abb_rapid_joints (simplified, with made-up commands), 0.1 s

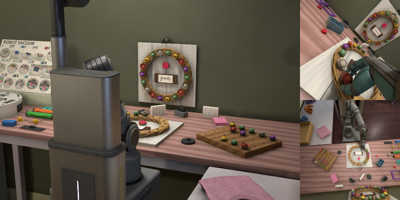R joints 2 -27 44 139 -13 34 55, 320 184 832, 0 0 -100, 100 -5 0, 27, tips 11 17 104, 20 57 105, 5 57 105. Torso joints 371. Base. Camera -1166 -683 1381, 88 41 -25, 42 -91 0
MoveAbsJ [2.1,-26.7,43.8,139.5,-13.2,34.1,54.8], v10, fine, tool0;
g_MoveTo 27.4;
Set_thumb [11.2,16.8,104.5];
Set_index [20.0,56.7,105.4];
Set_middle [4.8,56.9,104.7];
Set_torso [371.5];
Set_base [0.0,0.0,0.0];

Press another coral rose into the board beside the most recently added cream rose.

MoveAbsJ [-1.4,-28.8,37.3,138.1,-11.0,37.4,48.8], v300, fine, tool0;
g_MoveTo 27.7;
Set_thumb [11.2,16.8,103.5];
Set_index [19.2,57.1,105.1];
Set_middle [4.8,57.9,104.7];
Set_base [-0.2,0.1,0.0];
